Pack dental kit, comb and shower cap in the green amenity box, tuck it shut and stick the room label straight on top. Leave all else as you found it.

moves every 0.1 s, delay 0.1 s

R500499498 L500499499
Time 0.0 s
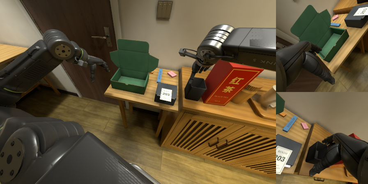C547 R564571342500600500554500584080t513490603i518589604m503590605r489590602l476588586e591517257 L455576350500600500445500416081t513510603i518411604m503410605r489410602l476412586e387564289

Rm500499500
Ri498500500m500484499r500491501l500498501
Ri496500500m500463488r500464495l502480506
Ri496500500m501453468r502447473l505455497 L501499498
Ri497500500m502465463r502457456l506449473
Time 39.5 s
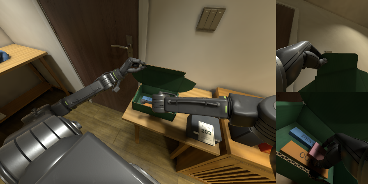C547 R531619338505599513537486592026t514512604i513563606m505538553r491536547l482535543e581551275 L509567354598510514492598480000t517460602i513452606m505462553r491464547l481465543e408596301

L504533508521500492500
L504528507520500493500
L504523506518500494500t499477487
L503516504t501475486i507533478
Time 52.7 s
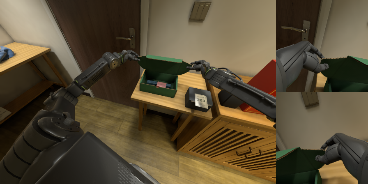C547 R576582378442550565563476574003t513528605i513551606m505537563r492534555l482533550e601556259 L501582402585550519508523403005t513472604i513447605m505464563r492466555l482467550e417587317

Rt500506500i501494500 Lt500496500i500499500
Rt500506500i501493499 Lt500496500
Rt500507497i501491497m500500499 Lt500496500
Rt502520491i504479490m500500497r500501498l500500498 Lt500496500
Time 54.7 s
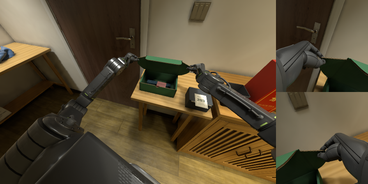C547 R575583375461544581584480551000t511535604i514544605m505538553r492534548l482534543e599572258 L501583399578544544539521410000t510459602i514451604m505463554r492467549l482467544e429605310

R488504486504523506500 L503505481499477493500e539531482
R484504486504522506500 L506505479499478492500e541528482
R481505486503520507500 L509505478498479492500t509474484i506530483r499499499l500499499
R477504489502516508500t510531481i507468479r500501500 L513504478496484493500
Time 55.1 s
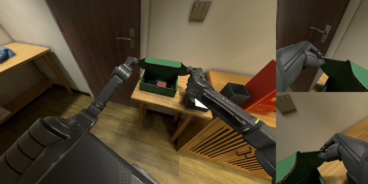C547 R572585371480539590595485527000t510536604i514544606m505538553r491535547l482535542e594578260 L501585394568538563562516423000t509457602i514450605m505462553r492466548l482466544e441615303

R475503493500511508500 L517503480495489494500t510476485i506531482
R473501498499506507500 L521501482494494495500
R473501501498503507500 L523501485494497495500e533506495
R474503501498501506500 L522502486495500496500e534508490
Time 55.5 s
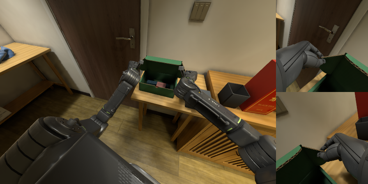C547 R565586369489537592599493515000t514536604i514544606m505538553r491536547l482535542e587581264 L505586388562537569573507432000t513458603i514450605m505462553r491465547l482465543e452618301

R477506498499500506500 L519505487497501496500e532510484
R481512493 L512510485498501497500t505472482i506529483r500499499e520511480
R486517488500499503500 L506516482
R490523485500499502500e495524490 L500521481499500499500
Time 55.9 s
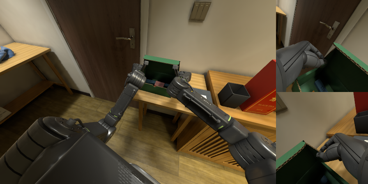C547 R559588368488537592599499513000t515535604i514544606m505538553r491536547l482535542e584583265 L510588384563537568573501432000t515461604i513451604m505462553r491464547l482465543e460622295

R493528483499500501500t504532481e493531486 L497526482499500500500
R496534485498502501500t500532481i508466478e489535485 L495532486498499500500t498472482
R498537487497503501500e487534485 L495535490497498501500t495472482
R500535490497503501500e488530486 L495534493497497501500
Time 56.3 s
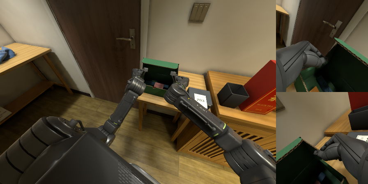C547 R558594364490537592599499511000t524535604i514544606m505538553r491536547l482535542e582593262 L508595380561537570575501434000t523456601i514456603m505462553r491464547l482465543e457625288

R501529491498503500500t496525487i505474485e489524488 L495522495499497500500t495483488i503516490
R501513494500502500500t495500500i500501500m500499503r500500501l500499502 L496511495t495484489i503515491
R500505495t493487504i498514504m500500505r500497503l500498504 L497505495500499500500t490514507i498490506m500501510r500502509l501502507
Rt491482504i497518504m500500505r500498505l500499503 L499501498i498491506
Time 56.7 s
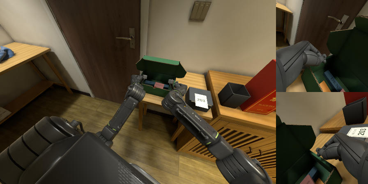C547 R558603361493539592600500508000t524543601i515536602m505537554r491536548l481534543e579598257 L506603377559539571577500436000t523449598i515461600m505463553r491464547l482465543e455626283

Rm500500505r500499503l501498503 Li499494504l500501506
Rt492489502m500499504r500500502l501499504 Li500499502
Rt496496500m500499503r500500502 L500499499t491506502i500502500
Rm500500502 Lt491503501i500502499m500500498r500500499l500500499
